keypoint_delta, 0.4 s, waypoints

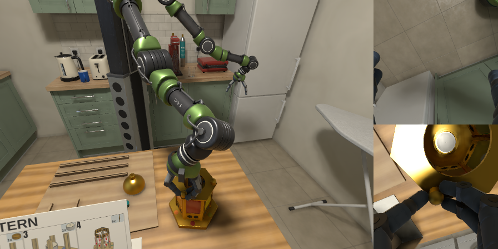R -5 463 338, 1 100 0, 99 0 -12, 13, tips 0 -17 145, 12 13 146, -12 13 146. L 396 531 1304, 0 100 0, -95 0 31, 126, tips 0 75 145, 12 -74 147, -12 -74 147. Base. Camera 1484, 1 54 84, 100 -1 0

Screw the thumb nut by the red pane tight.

R499499500510499463489500536t500498500i500504500m500505500 L500500501 B500500500
